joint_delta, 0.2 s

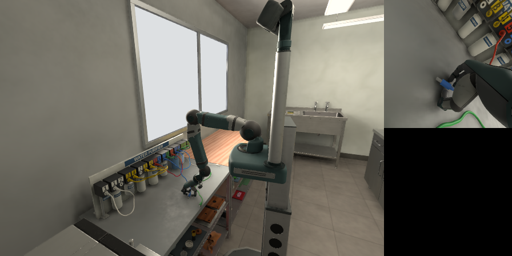R joints 3 74 123 -54 -7, 444 -9 -3, 0 -7 -100, 100 4 0, 15, tips 18 26 106, 17 69 107, 6 43 74. Torso joints 794. Base. Camera -6 1002 768, 37 -90 -25, -93 -37 -4

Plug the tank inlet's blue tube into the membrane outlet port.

R492498503501514501t500500500i499500500m500500500 B500500500
